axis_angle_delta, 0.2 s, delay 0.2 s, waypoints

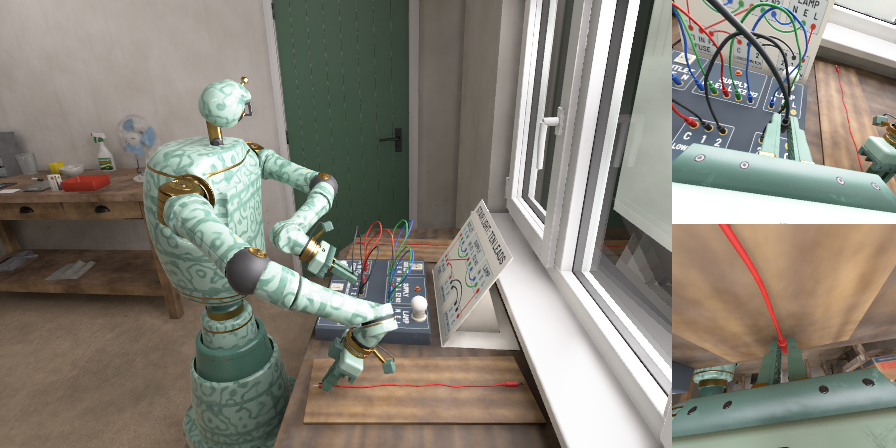R 438 -391 25, -57 -5 -82, 9 -100 -1, 10. L 472 -147 166, 81 2 -59, 4 -100 1, 11. Base. Camera 622 -1115 717, -17 91 -37, 98 16 -7

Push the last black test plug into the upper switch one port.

right position: 0.0 0.0 -0.1; rotation: 0.54 -0.83 0.11 0.3; gripper: 0.0
left position: -0.1 -0.3 -4.8; rotation: 0.27 -0.35 -0.90 1.9; gripper: 0.0
base: 0.0 0.0 0.0
